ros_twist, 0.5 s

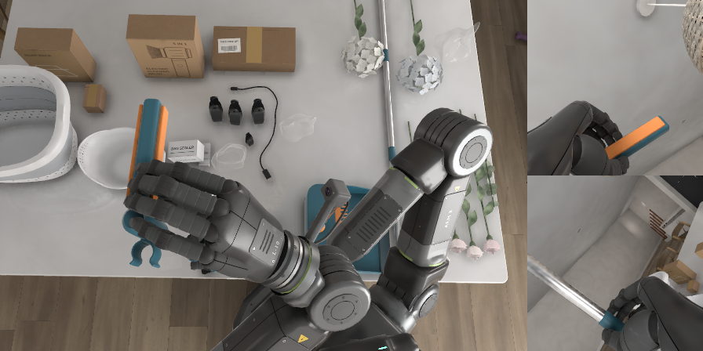R 330 32 1452, 36 93 7, 93 -37 8, 13, tips 16 31 124, 23 60 125, 5 58 125, -13 57 121, -28 57 109. L 351 7 1770, 90 43 -6, -9 6 -99, 21, tips 15 -27 124, 20 -63 125, 4 -63 125, -12 -64 121, -28 -61 109. Camera 202 10 2171, 19 -20 -96, -70 -72 1

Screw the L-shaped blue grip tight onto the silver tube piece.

right_twist: {linear: {x: -0.001, y: 0.001, z: 0.000}, angular: {x: 0.00, y: 0.00, z: 0.00}}
right_gripper: {position: 0.000}
right_thumb: {thumb_x: 0.000, thumb_y: 0.000, thumb_z: 0.000}
right_index: {index_x: 0.000, index_y: 0.000, index_z: 0.000}
right_middle: {middle_x: 0.000, middle_y: 0.000, middle_z: 0.000}
right_ring: {ring_x: 0.000, ring_y: 0.000, ring_z: 0.000}
right_little: {little_x: 0.000, little_y: 0.000, little_z: 0.000}
left_twist: {linear: {x: -0.028, y: -0.010, z: 0.000}, angular: {x: 0.01, y: -0.01, z: -0.75}}
left_gripper: {position: 0.006}
left_thumb: {thumb_x: 0.000, thumb_y: 0.000, thumb_z: 0.000}
left_index: {index_x: 0.000, index_y: 0.000, index_z: 0.000}
left_middle: {middle_x: 0.000, middle_y: 0.000, middle_z: 0.000}
left_ring: {ring_x: 0.000, ring_y: 0.000, ring_z: 0.000}
left_little: {little_x: 0.000, little_y: 0.000, little_z: 0.000}
